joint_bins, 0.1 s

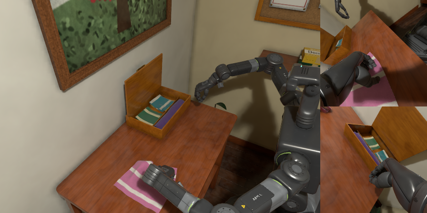R joints 127 56 -114 104 88 -52 28, 560 -239 122, 0 0 -100, 93 38 0, 0, tips 15 41 124, 21 51 126, 4 49 125, -12 51 122, -28 53 109. L joints 104 64 -102 83 130 -72 -78, 498 329 30, 0 -1 -100, -4 100 0, 33, tips 15 -23 125, 21 -70 126, 4 -70 126, -12 -71 122, -28 -73 110. Torso joints 184. Camera 237 894 982, 37 -69 -62, -88 -47 0

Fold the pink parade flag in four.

128 128 128 128 128 128 128 0 128 128 128 128 128 128 128 128 128 128 128 128 128 128 128 127 128 128 128 128 128 128 86 128 128 128 128 128 128 128 128 128 128 128 128 128 128 128 128
